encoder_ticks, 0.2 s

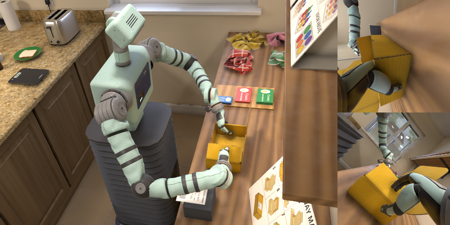R joints 29 37 -16 85 132 -91 -46, 458 -159 98, 1 50 -87, 2 87 50, 48, tips 13 9 104, 17 69 105, 3 70 106. L joints 32 47 -55 111 40 -40 -22, 458 96 28, 69 1 -73, -1 100 0, 6, tips 15 -30 104, 17 -48 105, 4 -49 104. Torso joints 314. Base. Camera 590 -1094 1162, -27 72 -64, 96 26 -11
2376,2470,1867,3012,3553,1013,1523,48,13,9,104,17,69,105,3,70,106,2411,2586,1425,3316,2504,1594,1793,6,15,-30,104,17,-48,105,4,-49,104,314,0,0,2048

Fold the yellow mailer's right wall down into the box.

2375,2446,1849,3030,3509,1042,1532,49,13,9,104,17,70,105,4,71,106,2407,2584,1425,3311,2495,1603,1787,0,14,-38,102,17,-44,104,4,-48,104,314,0,0,2048
